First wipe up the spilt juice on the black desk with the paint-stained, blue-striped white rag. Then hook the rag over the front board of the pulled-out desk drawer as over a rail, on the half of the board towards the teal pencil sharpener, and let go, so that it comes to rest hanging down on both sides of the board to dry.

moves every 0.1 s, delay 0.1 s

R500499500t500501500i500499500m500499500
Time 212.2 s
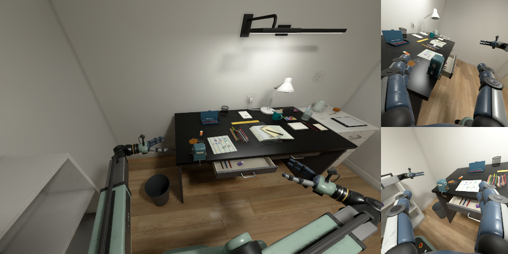C536 R614626343431507572571525566126t500425646i512574647m488574647e632620291 L456638396594507533533475409126t500575645i512426647m488426647e408631354

R497501506498501499500t500512500i500488500m500488500
R492505515496503497500
R486509527492505494500t500511499i500489499m500489499 L499499500
R480514538488507491500t500507499i500490499m500490499
R476516546486509490500t500506500i500489500m500489500
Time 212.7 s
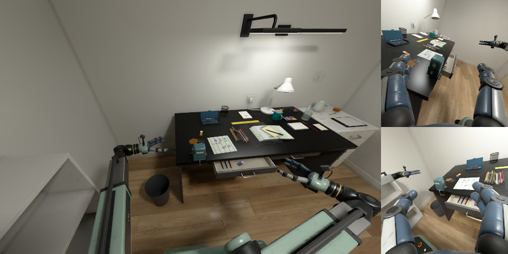C536 R611628349434514574574526562106t500438646i512560647m488560647e629619293 L456638396594507533533475409126t500575645i512426647m488426647e408631354

R474518551484510489500t500506500i500488500m500488500
R474519553484510488500t500506500i500488500m500488500
R473519554484510488500t500507500i500489500m500489500
R473519554484510488500t500508500i500495500m500495500
R473520554484511488500t500509500i500495500m500495500
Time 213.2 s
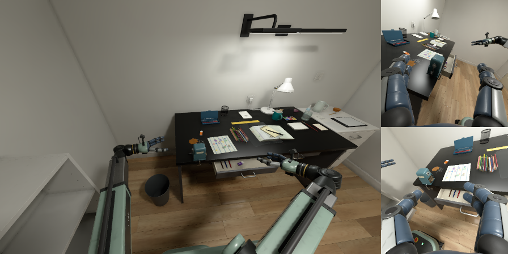C536 R600637371449541575586525545080t500447646i512544647m488544647e613613308 L456638396594507533533475409126t500575645i512426647m488426647e408631354

R473520554484511487500t500509500
R473521554484511487500t500501500i500496500m500496500
R473521554484511488500t500510499i500489499m500489499
R473522554484511488500t500503500i500498500m500498500
R473523555484510488500t500513498i500493499m500493499
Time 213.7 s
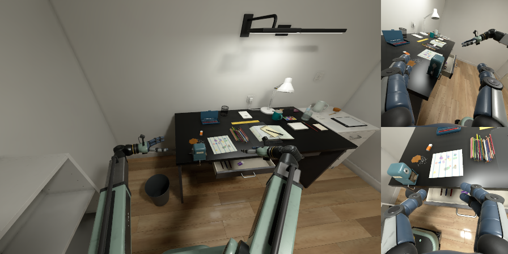C536 R589647394469566568595517526061t500458645i512536646m488536646e595609329 L456638396594507533533475409126t500575645i512426647m488426647e408631354

R472524555484510488500t500499500i500505500m500505500
R472525555484510488500
R472526555484510488500
R474525553484510488500
R475523550485510489500
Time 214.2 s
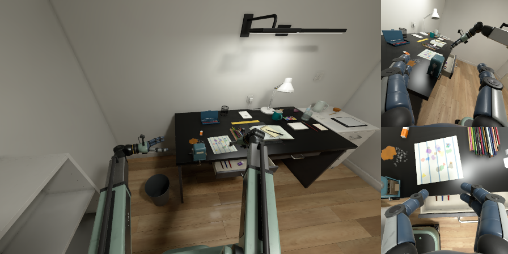C536 R578659417492585553600504509063t500459645i512539646m488539646e577609358 L456638396594507533533475409126t500575645i512426647m488426647e408631354

R479520542488508491500
R483515533491506493500
R490509520494504495500
R495504510
hold
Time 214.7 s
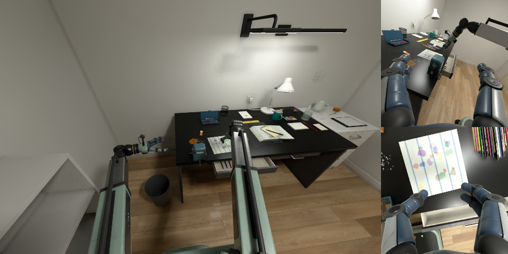C536 R571667432507592539600493499064t500459645i512540646m488540646e563611383 L456638396594507533533475409126t500575645i512426647m488426647e408631353

hold
hold
hold
hold
R500498499
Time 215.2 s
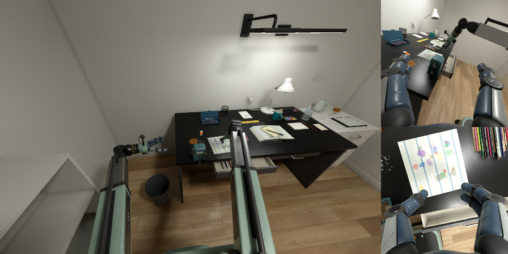C536 R571667432507592538600493498064t500459645i512540646m488540646e562612384 L456638396594507533533475409126t500575645i512426647m488426647e408631354

hold
hold
hold
R499510504496499501500
R497521508492498501500
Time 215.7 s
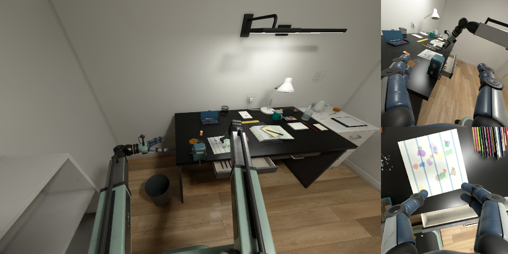C536 R571667432507592538600493498064t500459645i512540646m488540646e562611384 L456638396594507532533475409126t500575645i512426647m488426647e408631354

R495533511489498502500
R493537512487498502500
R493536512488498502500
R494533511489498502500
R496525507492498501500
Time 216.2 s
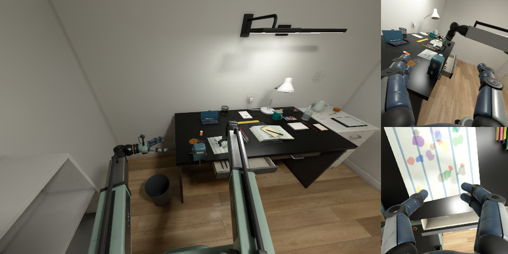C536 R568681437504597523600495502064t500459645i512540646m488540646e562620397 L456638396594507533533475409126t500575645i512426647m488426647e408631353

R498518503
R499512501
R500510500
R500511500
R500510500
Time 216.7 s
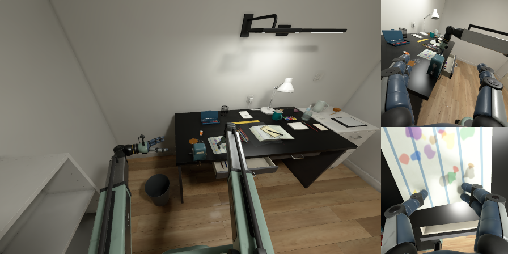C536 R568689438503598517600496504064t500459645i512540646m488540646e562626403 L456638396594507533533475409126t500575645i512426647m488426647e408631353

R500507500
hold
Rt500499501m500501501
L501500501
hold
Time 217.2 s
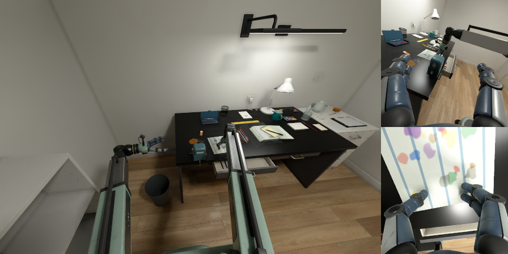C536 R568690438502598518600497504064t500459645i512540646m488540646e562628403 L456638396594507533533475409126t500575645i512426647m488426647e408631354

hold
R500503500
R500501500t500505501i500495501m500495501
Rt500505500m500495500
hold
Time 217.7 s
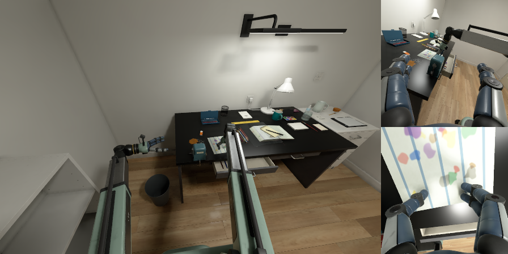C536 R567689438502598517600497504062t500460646i512538647m488539647e562627403 L456638396594507533533475409126t500575645i512426647m488426647e408631354

Rt500505500i500495500m500495500
R501501500t500505500i500495500m500495500
Rt500505500i500495500m500495500
Rt500505500i500494500m500495500
Rt500505500i500494500m500495500
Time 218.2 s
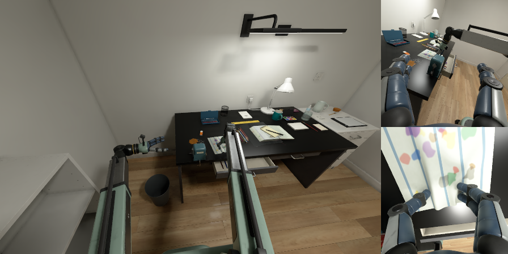C536 R567689438503598517600497504051t500465646i512531647m488533647e562627403 L456638396594507533533475409126t500575645i512426647m488426647e408631354

Rt500505500i500494500m500495500
Rt500505500i500494500m500495500
Rt500506500i500494500m500495500
Ri500494500m500495500
Rt500506500i500494500m500495500
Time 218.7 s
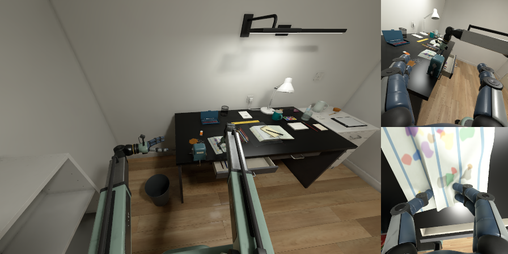C536 R567689438503598517600497504038t500470646i512522647m488527647e562627403 L456638396594507533533475409126t500575645i512426647m488426647e408631354

Rt500506500i500494500m500495500
Rt500506500i500494500m500495500
Rt500506500i500494500m500495500
Rt500506500i500494500m500495500
Rt500506500i500494500m500495500
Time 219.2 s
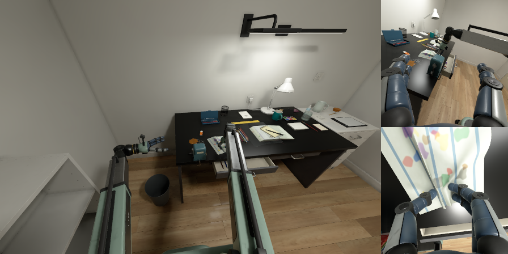C536 R568689438503598517600496504023t500477646i512514647m488521647e562627403 L456638396594507533533475409126t500575645i512426647m488426647e408631354

Rt500506500i500494500m500495500
Rt500506499i500494499m500495500
Rt500506499i500494499m500495500
Rt500505500i500494499m500501500
Rt500504500i500495500m500501500
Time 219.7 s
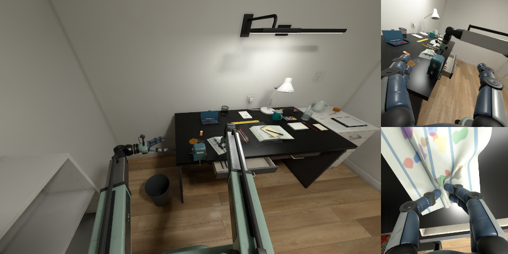C536 R568689438503598517600496504008t500486645i512506647m488515646e562627403 L456638396594507533533475409126t500575645i512426647m488426647e408631354

Rt500504500i500495500
Rt500505500
Rm500501501
Rt500505500
Rt500505500
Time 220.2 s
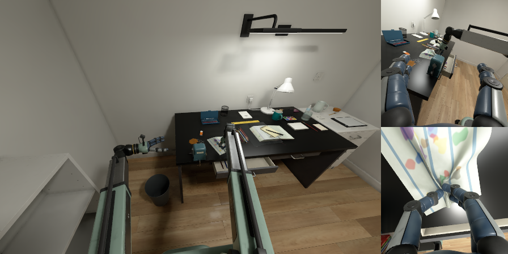C536 R567689438503598517600496504002t500490646i512503647m488517646e562627403 L456638396594507533533475409126t500575645i512426647m488426647e408631354

Rt500506499
Rt500507499m500501500
Rt500503499m500499500
Rt500506497i500493497m500496499
Rt500509495i500490495m500493498
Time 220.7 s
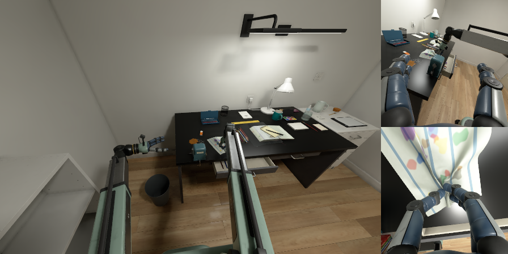C536 R567689438503598517600496504001t500493646i512505648m488517647e562627403 L456638396594507533533475409126t500575645i512426647m488426647e409631354

Rt500510495i500488495m500493498
hold
hold
hold
hold
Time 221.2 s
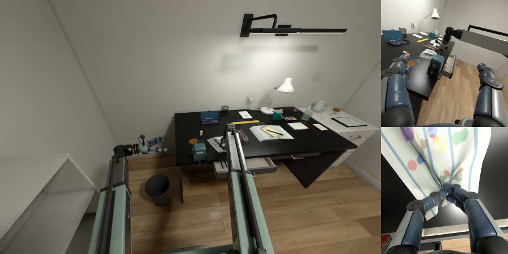C536 R568690438503598517600496504000t500496645i512504648m488510645e562628403 L456638396594507533533475409126t500575645i512426647m488426647e408631354

Ri500489495
hold
hold
hold
hold
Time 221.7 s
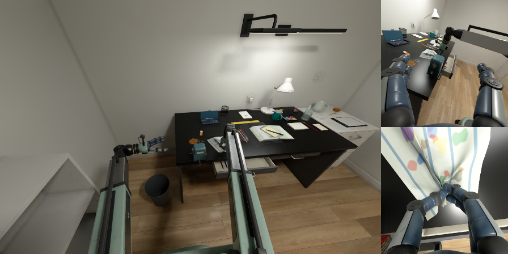C536 R568690438503598517600496504000t500496645i512504648m488510645e562628403 L456638396594507533533475409126t500575645i512426647m488426647e408631354

hold
hold
hold
hold
hold
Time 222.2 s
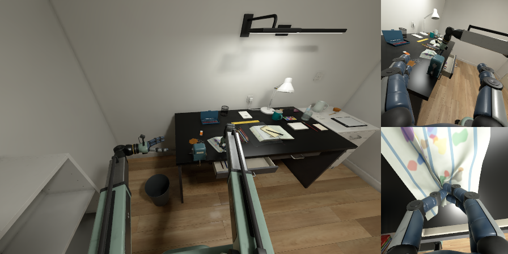C536 R568690438503598517600496504000t500496645i512504648m488510645e562628403 L456638396594507533533475409126t500575645i512426647m488426647e408631354

hold
hold
hold
hold
hold
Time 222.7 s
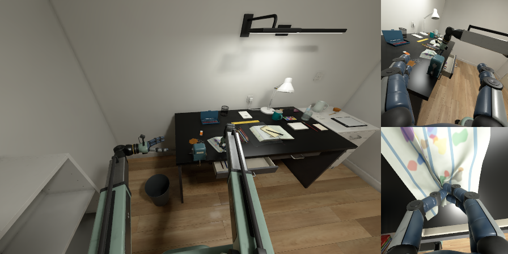C536 R568690438503598517600496504000t500496645i512504648m488510645e562628403 L456638396594507533533475409126t500575645i512426647m488426647e408631354

hold
hold
hold
hold
hold
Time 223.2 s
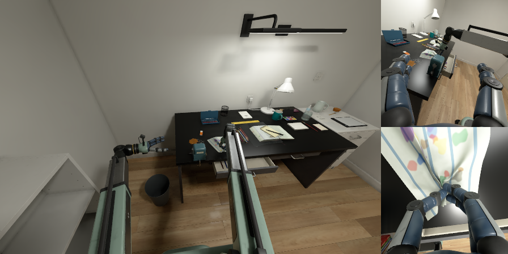C536 R568690438503598517600496504000t500496645i512504648m488510645e562628403 L456638396594507533533475409126t500575645i512426647m488426647e408631354

hold
hold
hold
hold
hold
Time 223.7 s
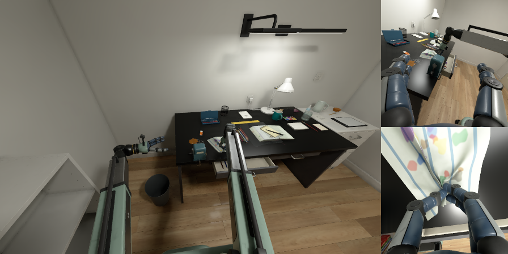C536 R568690438503598517600496504000t500496645i512504648m488510645e562628403 L456638396594507533533475409126t500575645i512426647m488426647e408631354

hold
hold
hold
hold
hold
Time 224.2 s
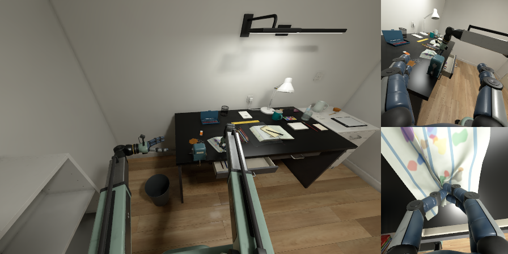C536 R568690438503598517600496504000t500496645i512504648m488510645e562628403 L456638396594507533533475409126t500575645i512426647m488426647e408631354

hold
hold
hold
hold
hold
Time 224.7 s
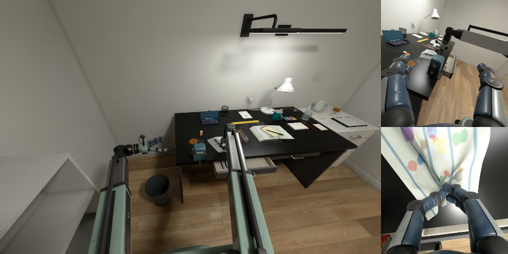C536 R568690438503598517600496504000t500496645i512504648m488510645e562628403 L456638396594507533533475409126t500575645i512426647m488426647e408631354

hold
hold
hold
hold
hold
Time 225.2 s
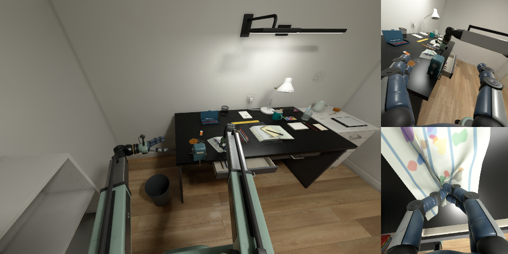C536 R568690438503598517600496504000t500496645i512504648m488510645e562628403 L456638396594507533533475409126t500575645i512426647m488426647e408631354

hold
hold
hold
hold
hold
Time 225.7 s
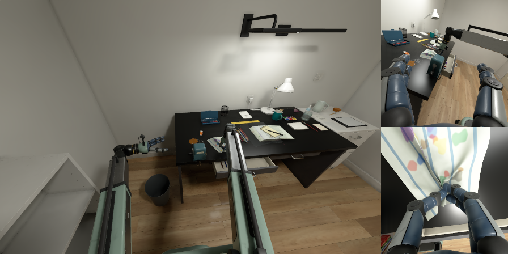C536 R568690438503598517600496504000t500496645i512504648m488510645e562628403 L456638396594507533533475409126t500575645i512426647m488426647e408631354

hold
hold
hold
R500498500
R499490501502500500500
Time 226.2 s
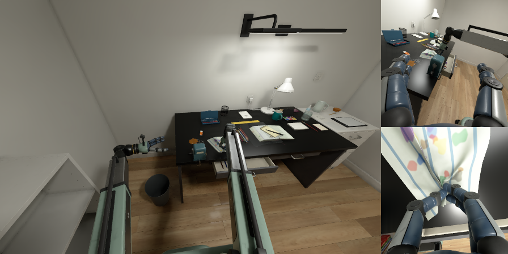C536 R568690438503598517600496504000t500496645i512504648m488510645e562628403 L456638396594507533533475409126t500575645i512426647m488426647e408631354

R498480503503500500500
R497471505505500500500t500506497i500490495
R496468506505500499500t500503499i500492496m500502501
R495467508505500499500t500502499i500492497m500503501
R494467510506499499500
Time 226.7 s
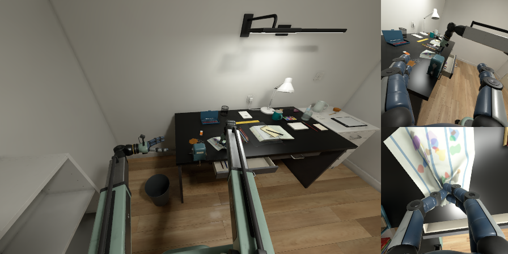C536 R567681440503597523600496504000t500496645i512505648m488510645e561621401 L456638396594507533533475409126t500575645i512426647m488426647e408631354

R490464514508498499500
R486460519510497498500
R483457523511497498500
R481457526511497497500
R482457526511496497500
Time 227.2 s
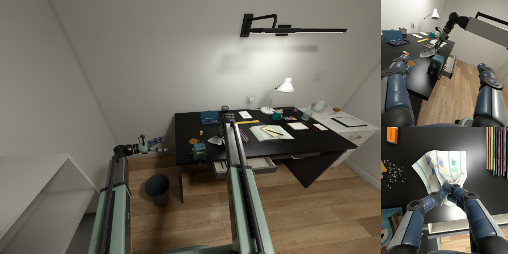C536 R561664448505594535600493506000t500496645i512504649m488512645e556610401 L456638396594507533533475409126t500575645i512426647m488426647e408631354

R482459525511496497500
R485465521509497498500
R488474516507498499500
R493484509
R497492504503499500500
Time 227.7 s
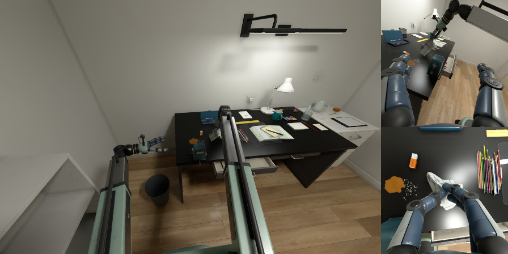C536 R555649457506588547599488509000t500496645i512504649m488512645e550599403 L456638396594507533533475409126t500575645i512426647m488426647e408631354

hold
R500499500
hold
hold
hold
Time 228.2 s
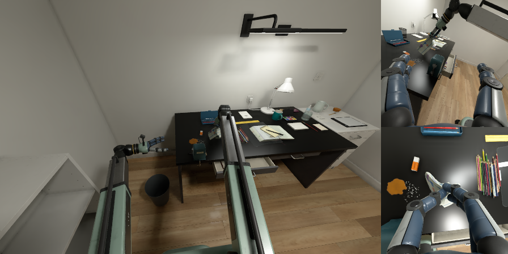C536 R554648458505587549599488510000t500495645i512504649m488512645e549598403 L456638396594507533533475409126t500575645i512426647m488426647e408631354

hold
hold
hold
hold
hold
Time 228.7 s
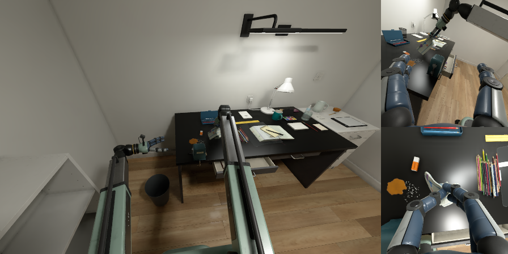C536 R554648458505587549599488510000t500495645i512504649m488512645e549598403 L456638396594507533533475409126t500575645i512426647m488426647e408631354

hold
hold
hold
hold
hold
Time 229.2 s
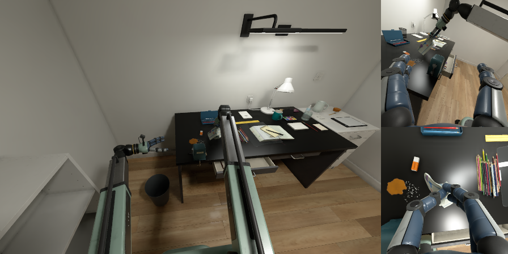C536 R554648458505587549599488510000t500495645i512504649m488512645e549598403 L456638396594507533533475409126t500575645i512426647m488426647e408631354

hold
hold
hold
hold
hold
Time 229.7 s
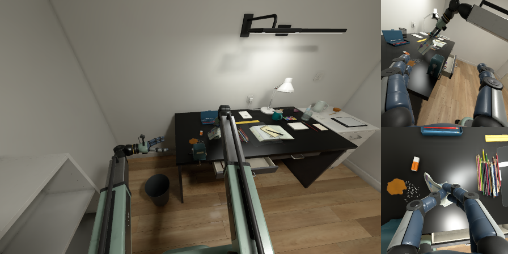C536 R554648458505587549599488510000t500495645i512504649m488512645e549598403 L456638396594507533533475409126t500575645i512426647m488426647e408631354

hold
hold
hold
hold
hold
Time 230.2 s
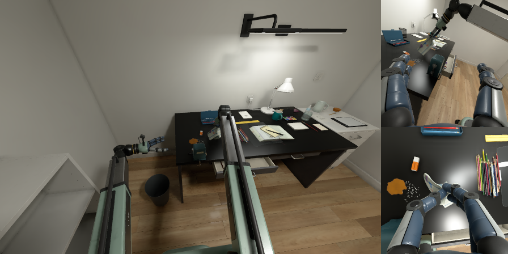C536 R554648458505587549599488510000t500495645i512504649m488512645e549598403 L456638396594507533533475409126t500575645i512426647m488426647e408631354

hold
hold
hold
hold
hold
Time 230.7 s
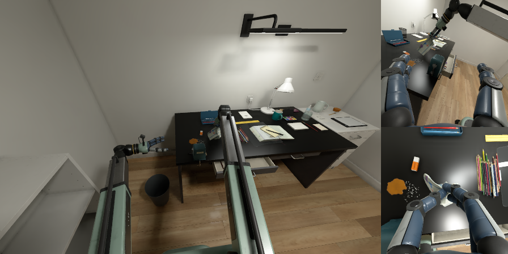C536 R554648458505587549599488510000t500495645i512504649m488512645e549598403 L456638396594507533533475409126t500575645i512426647m488426647e408631354

hold
Rt500503499
Rt500504499i500495497m500499500
Ri500494497
Rt500505498i500497497m500498500
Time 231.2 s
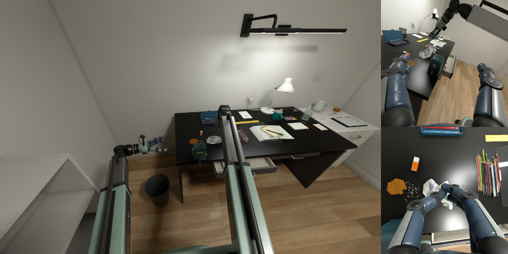C536 R554648458505587549599488510000t500497645i512502648m488512645e549598403 L456638396594507533533475409126t500575645i512426647m488426647e408631354

Rt500506497i500496496m500498499
Rt500506497i500495496m500497499
Rt500501499i500497498m500501500
Rt500499501i500498499m500502501
Rt500498500i500498499
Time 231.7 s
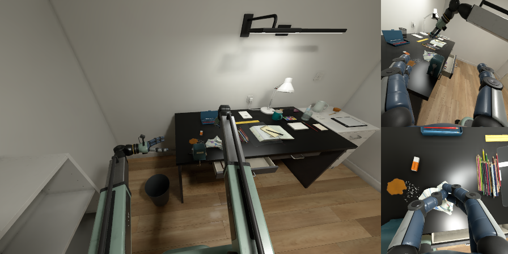C536 R554648458505587549599488510000t500499644i512504647m488511645e549598403 L456638396594507533533475409126t500575645i512426647m488426647e408631354

Rt500499500
Ri500498499
Ri500499499
hold
R501500498499499500500t500499500i500500499m500501500
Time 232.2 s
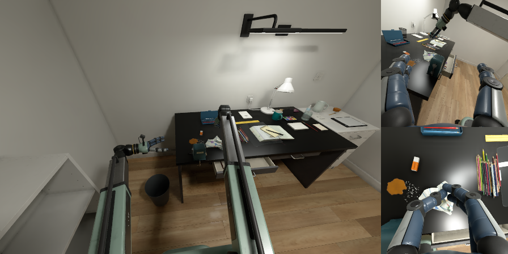C536 R554648458505587549599488510000t500497644i512504647m488512646e549598403 L456638396594507533533475409126t500575645i512426647m488426647e408631354

R503505494498496499500t500488502i500510501m500509501
R506511489497492497500t500473503i500527502m500522502
R509519483496487496500t500463502i500532501m500527501
R512524478495484495500t500470500i500531499m500523500
R514527475494481495500t500480498
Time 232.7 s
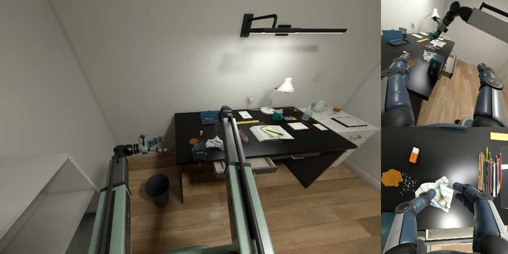C536 R556653454503589546597486521045t500469647i512529648m488533648e551600402 L456638396594507533533475409126t500575645i512426647m488426647e408631354

R515528473494480494500t500491499
R514527474493480494500i500504499
R513525476494482494500t500499500
R510520481495486496500
R507515486497490497500
